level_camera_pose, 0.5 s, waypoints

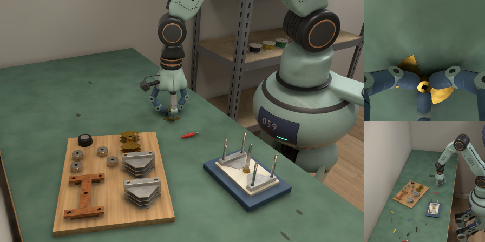R -17 495 861, 0 100 -1, -19 1 98, 14, tips 0 -15 133, 13 8 133, -13 7 133. Base. Camera 497, 2 52 86, 100 -3 0
R496624465500600499481501598014t500500500i500500500m500500500 B500500500

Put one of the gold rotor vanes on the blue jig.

R496619465500600499481501598000t500510493i487493489m513493489
